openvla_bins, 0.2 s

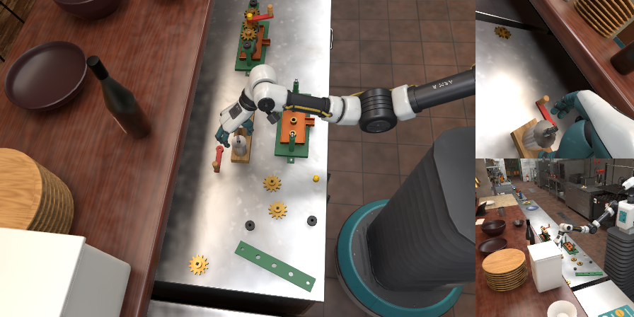R 0 -65 1120, 11 44 89, -91 40 -9, 62, tips 15 9 124, 23 85 126, 6 86 125, -10 40 67, -21 39 60. Base. Camera 1078, -11 -44 -89

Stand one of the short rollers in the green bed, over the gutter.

128 130 132 130 128 128 164 128 128 128 128 128 128 128 128 128 128 128 128 128 128 128 128 128 128
